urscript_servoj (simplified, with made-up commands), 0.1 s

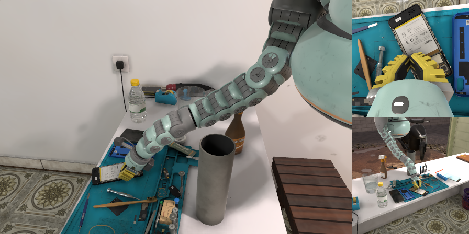R joints -110 12 17 6 16 -12 -159, 377 483 28, 25 52 -82, 90 -43 0, 0. Torso joints 711. Camera -263 555 673, 77 -32 -55, -39 -92 -1
servoj([-1.9139, 0.2156, 0.2957, 0.1070, 0.2784, -0.2055, -2.7831])
rq_move(255)
set_torso([0.711])

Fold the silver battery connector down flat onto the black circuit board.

servoj([-1.8990, 0.2112, 0.3061, 0.1375, 0.2998, -0.2551, -2.7822])
rq_move(253)
